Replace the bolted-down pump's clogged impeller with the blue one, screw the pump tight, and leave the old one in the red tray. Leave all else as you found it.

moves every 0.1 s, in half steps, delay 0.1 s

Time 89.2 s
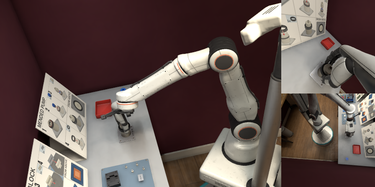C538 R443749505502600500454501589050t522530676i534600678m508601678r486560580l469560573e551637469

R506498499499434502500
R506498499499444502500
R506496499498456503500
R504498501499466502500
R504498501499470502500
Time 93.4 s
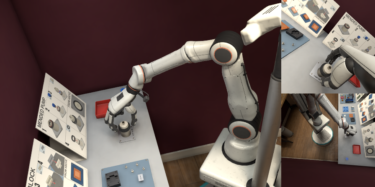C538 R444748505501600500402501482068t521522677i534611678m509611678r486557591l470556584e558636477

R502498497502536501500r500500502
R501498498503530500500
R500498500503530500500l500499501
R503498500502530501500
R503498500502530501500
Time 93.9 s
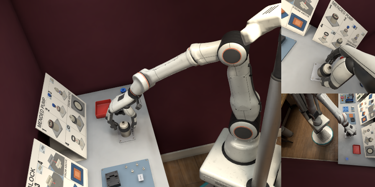C538 R444748505501600500401501517068t521522677i534611678m509611678r486557594l470556584e562635473

R500498500503530500500
R501498498501532498500
R501498498500532500500
R502498501502532501500
R502498501501532498500
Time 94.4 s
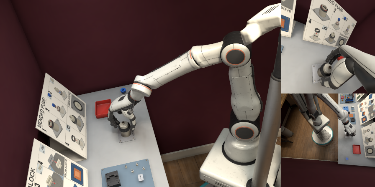C538 R444748504500600500412501547068t521522677i534611678m509611678r486557594l469555585e563634471

R502498501501532498500
R500498500500536500500
R500500500500552500500
R502500501501568498500
R500500500501580498500
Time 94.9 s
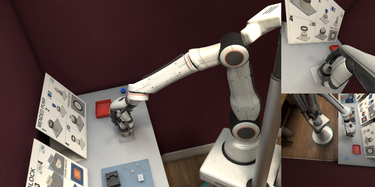C538 R444748505500600499438501578068t521522677i534611678m509611678r486557594l469555585e558635470

R500500500501588498500i500499500
R502500501501594498500
R502502501500598497500
R503502500500600497500
R503504500498600496500
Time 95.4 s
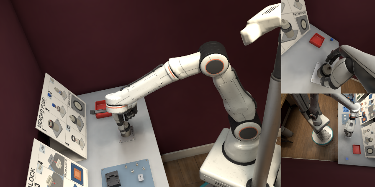C538 R443747505499600500519500598068t521522677i534610678m509611678r486557594l469555585e535644469

R503502500497600498500
R503502500497602498500
R503502500497602498500
R503504500496600499500
R506504499496600499500
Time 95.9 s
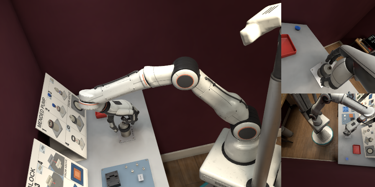C538 R443747506499600501587500549068t521522677i534610678m509611678r486557594l469555585e517657474

R506502499496600499500
R503502500494598501500
R503500500496592502500
R504498501496584502500
R504496498496552502500
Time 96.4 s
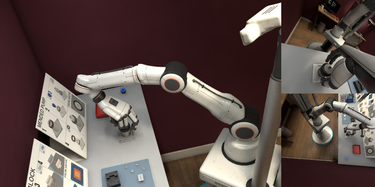C538 R444748506500600502592501460068t521522677i534610678m509611678r486557594l469555585e510667486

hold
R501498498496502502500
hold
Rt500503500i500496500m500497500
Rt500505500i500494500m500495500
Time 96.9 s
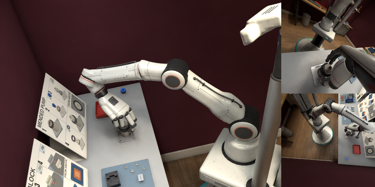C538 R444748505500600500580500440068t521522677i534610678m509611678r486557594l469555585e511667489

R503498500500498500500t500505500i500494500m500495500
Rt500504500i500494500m500495500
Rt500504500i500494500m500495500
R503498500499498502500t500504500i500494500m500495500
R502498501499492502500i500496499m500498499
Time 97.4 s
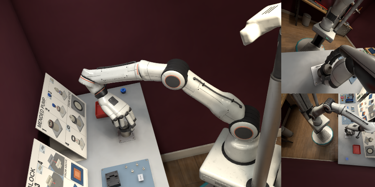C538 R444748505500600500581500441054t521528677i534602679m509604678r486557594l469555585e511667489

R502498501500464500500t501515497i499491498m500494498r500500496l501501497
R500498500500432500500t502526494i498486496m499488496l501501496
R500496500502412501500t503530493i498484496m499486496r500500496
R501494498503402500500t502530493i498482496m499485496r500500496l501501496
R501494498503398500500r500500496
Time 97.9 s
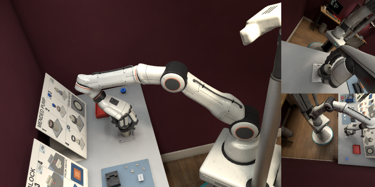C538 R444748506499600499598501481050t522530676i534601678m508603678r486557590l470556581e510666484

R501494498503396500500r500501496l501501497
R501492498503398500500m500486496r500501496l500501497
R501490498503396500500
R501490498503396500500r500501496l500501497
R501490498502396501500
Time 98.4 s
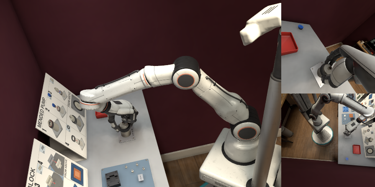C538 R444747505500600498572501569050t522530677i534600678m508602678r486558584l470558576e522653472

R502492497502398501500t501530492r499501497l500501497
R502492497502396501500
R502490497500398503500r499502498
R504490498500400503500
R504492498500410503500
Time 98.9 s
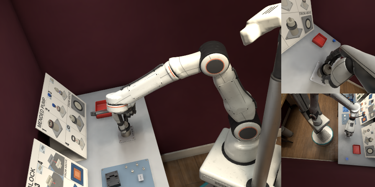C538 R443747505502600499483501599050t521530677i535600678m508602678r486559580l469559573e546639469

R506492499500422503500
R506492499499432504500
R506492499499440504500
R504492501499454502500
R504492501499464502500
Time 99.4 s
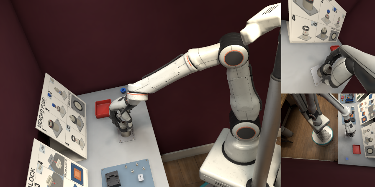C538 R444747505502600501423501563050t521530676i535600678m508602678r486560579l469559572e562635470

R504492501499468502500
R504492501499470502500
R504492501499470502500
R504492501499468502500
R504492501499468502500
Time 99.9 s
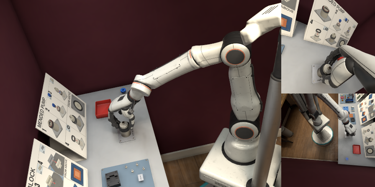C538 R444747505501600501407501536050t521531676i535600678m508602678r486560579l469559572e564634471

R504492501499468502500
R504492501497468500500
R503492502498468499500
R503492502500468500500
R504492501499468502500
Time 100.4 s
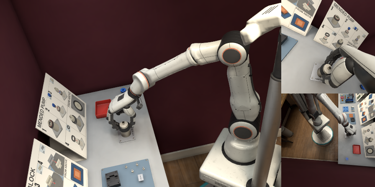C538 R444747505501600501400501507050t521531676i535600679m508602678r486560579l469559572e562635473

R503492502499462502500
R502496501497452500500
R502498501498444499500
R503500502498438499500
R502500501498428499500
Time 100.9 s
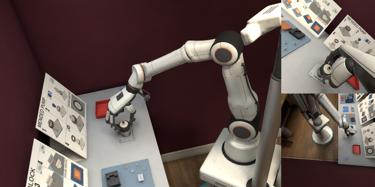C538 R444746505500600502408501461050t520530676i535600678m508602678r486560579l469559572e554637480

R502500501498414499500
R502500501498404499500
R503500502497402498500t504530493i497482496m501485495r500501500
R503500502497432498500
R502500501
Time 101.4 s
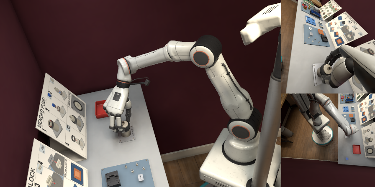C538 R444746505499600502459501409050t520530676i535600678m509602678r486560580l469559572e539645489

hold
R503498500498500499500
hold
hold
R502486501
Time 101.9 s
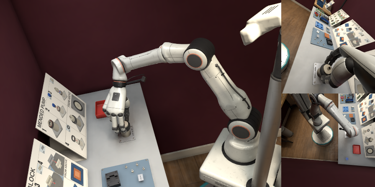C538 R444747505499600500470500405050t520530676i535599679m509602678r486561580l469559572e535648491

R502472501
R503456500
R498446499501502498500
R474440502501514498500
R446444504500528500500t505530492
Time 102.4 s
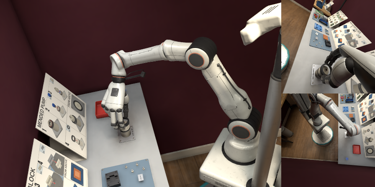C538 R444738505499600501469500405050t521530676i535599679m509602678r486561580l469559572e537646490

R425466506500536500500
R415490506499536502500
R415518506500536503500
R423540505500536503500
R444564502500536503500
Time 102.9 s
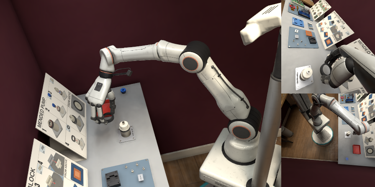C538 R424732507501600500442501419050t522530676i535600679m509602678r486561580l469559572e530651491

R462580502501536506500
R479580502501532506500
R492570501502528504500
R500558500502522504500
R503542500502516504500
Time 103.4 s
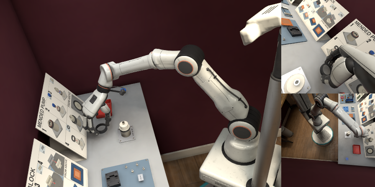C538 R414751507502600500420501440050t522530676i535600679m509602678r486561580l469559572e526654491

R503528500
R503518500
R503512500
R503508500
hold
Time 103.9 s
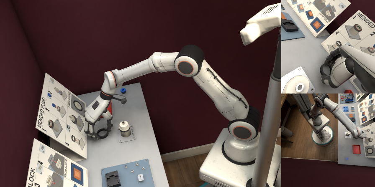C538 R414759507500600501416501446050t522530676i535600679m509602678r486561580l469559572e526654491

hold
Rt502523495i497487497m500490497
Rt500508499i499496499m500496499
Rt500499500i500501500m500501500
Rt500499500
Rt500499500i500502500m500502500
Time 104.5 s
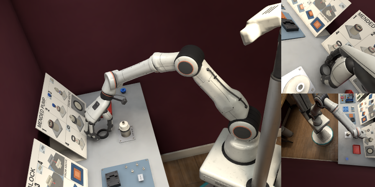C538 R414759507500600500416500446053t522527677i534600678m509602678r486561580l469559572e526654491

Rt500499500i500503500m500502500
R503492500t500496500i500508500m500506500r500499502l500499502
R503480500t500490500i500516500m500510500r500498506
R502466501t500487500i499518500m500514500r500498505l501498507
R502460501t500485500i499516500m500516500r500498509l501499505
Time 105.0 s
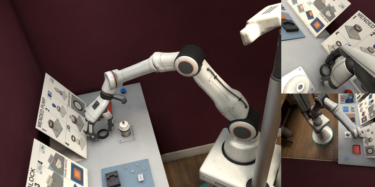C538 R414758507500600501416500446067t522522677i534609678m509610678r486559582l469558574e526653490

R502472501t500489500i500511500m500513500l502497505
Rr500499506l501498504
Rl501499504
Rr500500502
hold
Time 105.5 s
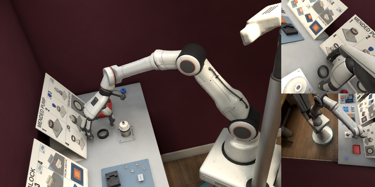C538 R414753507500600501416501446100t522506677i534627678m509627678r486557593l470555582e527652490

Rt500498500i498503500m499492498l500500501
Rt500491500i495510500m498469487
Rt500484500i492512500m498442457
Rt500484499i491516498m500449438
Rt500489498i493511498m501474448
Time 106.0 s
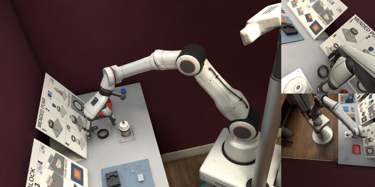C538 R414753507500600501416501446095t521492677i527640678m507576646r486557594l470555584e527652490

R503498500
Rm501499492
hold
hold
Rm500500499
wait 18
R502496501500504500500t500503501i500499500
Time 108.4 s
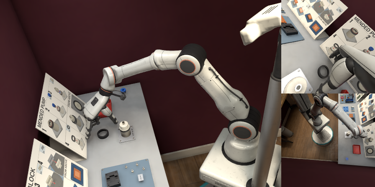C538 R414753507500600501416501446099t521485675i522646677m509562605r486557594l470555584e527652490

R502488501497516498500t500511501i499493501
R502480501492528497500t500516501i499489500
R503478502490534498500t500513500i500493499
R505478503490536498500t500511500i500494498
R505476503492536497500t500512500i500492499
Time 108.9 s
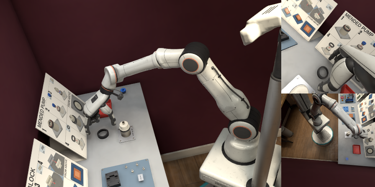C538 R414749507502600494406500466075t521502677i521632678m509562605r486557594l470555584e530650488

R508476503492534497500t500513500i500488500
R509478501491534499500t500511500i500487500
R509480504491534499500t500510500i500487500
R514480505492534501500t500510500i500487500
R517482504492534501500t500509500i500489500
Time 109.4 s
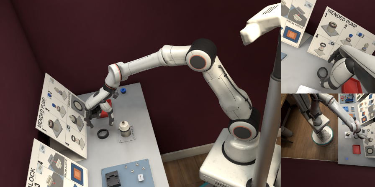C538 R415744508501599485400500498047t521520677i521614678m509562605r486557594l470555584e536645485

R519484504492534501500t500502500i500495500
R521488505492534501500t500502500i500497500
R524490504492536501500t500499500i500499500
R523490502492536501500t500505499i500494499m500500499r500500499l500501499
R523492499492534504500t500502500i500499500m500500501r500500501l500500501
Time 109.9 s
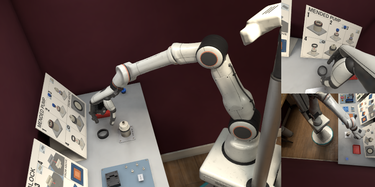C538 R420740508492597477405500532037t521525677i521605678m509562605r486557593l470555584e545640481

R526494498492532504500t500504500i500497500m500500499r500501500l501500500
R526494498493534503500t500500501i500502501m500500501r500500501l501500501
R526492498493536503500
R526494498492534504500t500499500
R526496498494532505500
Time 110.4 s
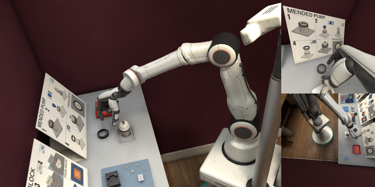C538 R425739508480594474421500561034t522528677i522605678m509562605r486557594l470555585e554637476

R524496497494530505500
R522496496494530505500
R520496497497528505500
R520496497497528505500
R520496497497528505500
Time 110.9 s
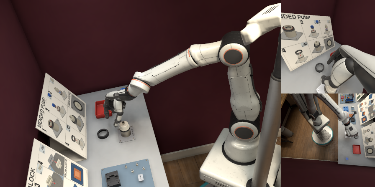C538 R430738507467591476441500581034t521528677i522605678m509562606r486557594l470555585e562635472

R521496495495528507500
R522496496495530507500
R523498495497534508500
R523498495497536508500
R523496495496536509500
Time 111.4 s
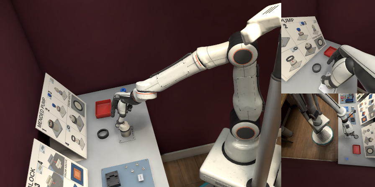C538 R435737506455588484466500594035t521528677i522605678m509562606r486557594l470555585e568634469

R525498496499536509500
R525500493499536509500
R523502492499534509500
R522502493499534509500
R522506493499536509500
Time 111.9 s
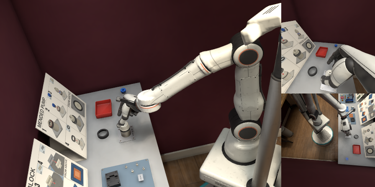C538 R442737505443582501502500600035t521528677i522605678m509562606r486557594l470555585e570633467

R520510492500536510500
R517514493501534508500
R511524495501526506500
R506538499
R502538501
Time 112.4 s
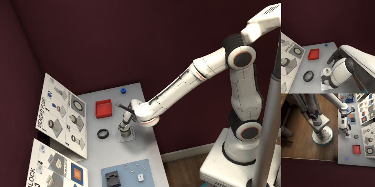C538 R445740505440578517527500596035t521528677i522605678m509562606r486557594l470555585e564634466

R503528502
R503516500
R503506500
hold
hold
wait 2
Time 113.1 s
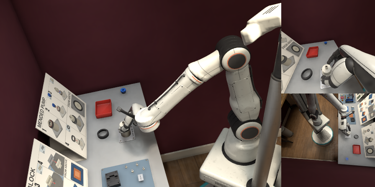C538 R445746505440578517527500596035t521528677i522605678m509562606r486557594l470555585e559635466

R500498503
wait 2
Rt500501500i500498500
Rt500506500i500494500
hold
R503500500t500505500i500494500
